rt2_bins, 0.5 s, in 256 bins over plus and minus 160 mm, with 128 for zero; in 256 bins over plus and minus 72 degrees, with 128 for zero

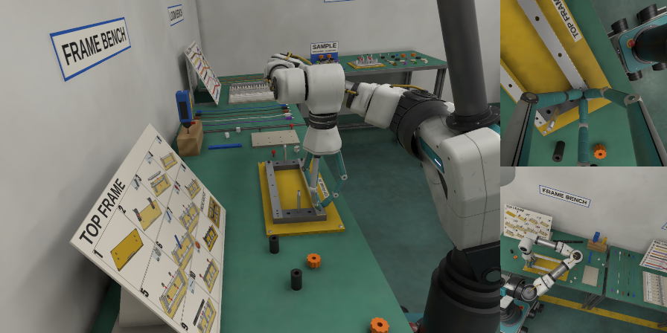R 366 -49 41, 0 -1 -100, -59 80 -1, 5, tips 0 -9 199, 7 4 200, -8 4 200. Base. Camera 443 651 510, 11 -88 -46, -99 -9 -7

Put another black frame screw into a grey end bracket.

0 128 128 127 128 128 128 255 128 128 128 128 128 128 128 128 128 128 128 128
